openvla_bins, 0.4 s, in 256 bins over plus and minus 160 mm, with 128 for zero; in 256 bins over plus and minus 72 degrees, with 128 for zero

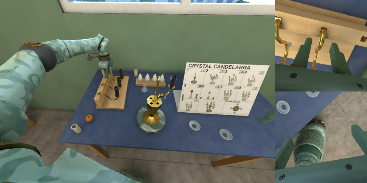R 436 109 285, 0 67 74, 84 40 -36, 110. L -203 -117 700, -3 67 74, 5 -74 67, 35. Base. Head 21 48. Camera 564, 0 -67 -74

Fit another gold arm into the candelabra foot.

128 128 128 128 128 128 255 128 131 131 128 128 128 3 128 128 128 128 128
